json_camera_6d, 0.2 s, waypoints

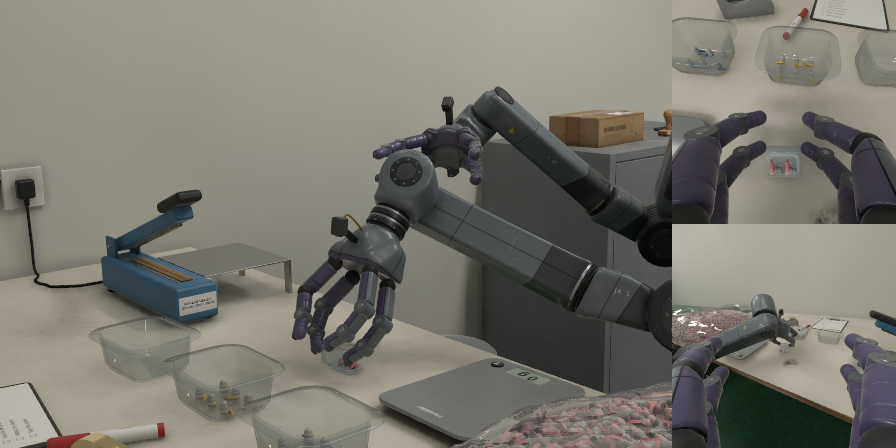R 161 -103 1599, -42 32 -85, -90 -4 43, 151, tips 22 -87 176, 22 87 176, -22 87 176, -22 -87 176. L -14 162 1262, -46 84 -27, -67 -13 73, 44, tips 22 32 176, 22 -32 176, -22 -33 176, -22 33 176. Camera 469, -3 -98 -20
{"right": {"position": [0.161, -0.103, 1.599], "rotation": [-0.105, -0.947, -0.304, -0.904, -0.036, 0.427], "gripper": 0.151, "thumb": [0.022, -0.087, 0.176], "index": [0.022, 0.087, 0.176], "middle": [-0.022, 0.087, 0.176], "ring": [-0.022, -0.087, 0.176]}, "left": {"position": [-0.014, 0.162, 1.262], "rotation": [-0.580, -0.520, -0.627, -0.673, -0.129, 0.729], "gripper": 0.044, "thumb": [0.022, 0.032, 0.176], "index": [0.022, -0.032, 0.176], "middle": [-0.022, -0.033, 0.176], "ring": [-0.022, 0.033, 0.176]}}

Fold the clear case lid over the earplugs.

{"right": {"position": [0.161, -0.103, 1.599], "rotation": [-0.105, -0.947, -0.303, -0.903, -0.037, 0.428], "gripper": 0.151, "thumb": [0.022, -0.087, 0.176], "index": [0.022, 0.087, 0.176], "middle": [-0.022, 0.087, 0.176], "ring": [-0.022, -0.087, 0.176]}, "left": {"position": [-0.009, 0.160, 1.266], "rotation": [-0.504, -0.638, -0.582, -0.673, -0.133, 0.728], "gripper": 0.044, "thumb": [0.022, 0.032, 0.176], "index": [0.022, -0.032, 0.176], "middle": [-0.022, -0.027, 0.174], "ring": [-0.022, 0.027, 0.175]}}
